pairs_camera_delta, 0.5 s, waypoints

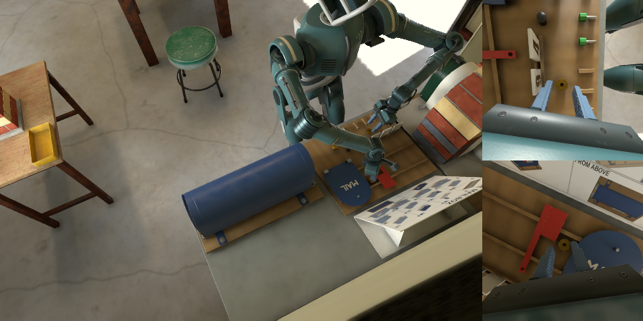R 576 60 1287, 36 52 77, -45 82 -35, 33. L 620 -164 1408, -20 52 83, -18 -86 49, 40. Base. Camera 2023, -9 -48 -87

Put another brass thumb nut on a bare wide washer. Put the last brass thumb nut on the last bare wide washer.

R: position x=+0 y=+0 z=+0 rotation rx=-23.5 ry=-33.6 rz=-50.0 | base forward=+0 left=+0 turn_left=+0.0
